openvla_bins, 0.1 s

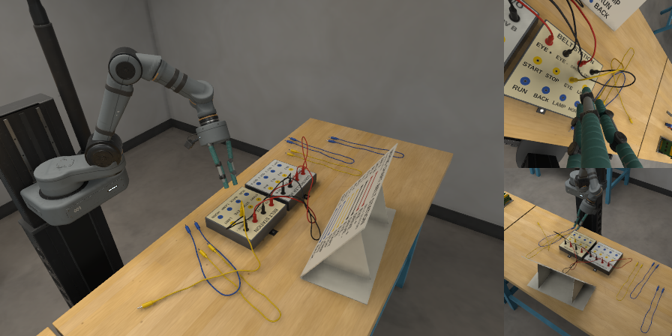R -76 49 1125, 29 95 8, 55 -10 -83, 24. Base. Camera 832, -5 -83 -56

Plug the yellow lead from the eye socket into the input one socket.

121 125 120 126 114 131 48 128 128 128
